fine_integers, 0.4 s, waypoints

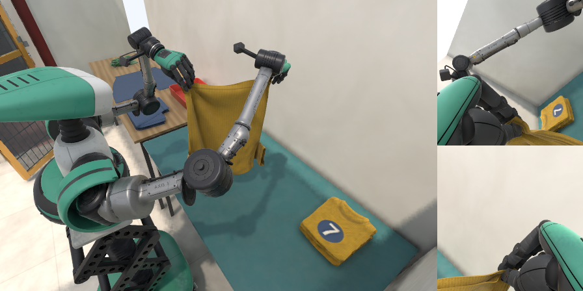R 652 -125 1349, 21 41 -89, 86 35 37, 0, tips 13 42 124, 21 48 125, 5 52 127, -12 47 122, -28 49 109. L 387 -20 1352, 37 -37 -85, -9 90 -43, 0, tips 15 -40 125, 22 -51 126, 6 -49 127, -12 -47 122, -28 -49 109. Base. Camera 96 -683 1717, 40 64 -66, 84 -54 -2
65212,-12469,134870,-16145,-25407,-7337,0,1263,4223,12403,2103,4758,12476,520,5182,12662,-1237,4749,12199,-2761,4882,10948,38707,-1979,135196,-2477,27143,-5910,0,1528,-4040,12515,2181,-5051,12570,592,-4920,12687,-1233,-4731,12208,-2777,-4916,10942,0,0,0

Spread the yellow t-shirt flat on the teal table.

65244,-12369,135015,-16105,-25463,-7410,0,2028,7806,10411,1862,2755,11471,496,3828,11953,-1236,4831,12195,-2774,4920,10945,38668,-1930,135293,-2501,27120,-5843,0,2033,-7892,10403,1851,-2905,11513,481,-3601,11959,-1232,-4720,12206,-2767,-4994,10941,31,43,6
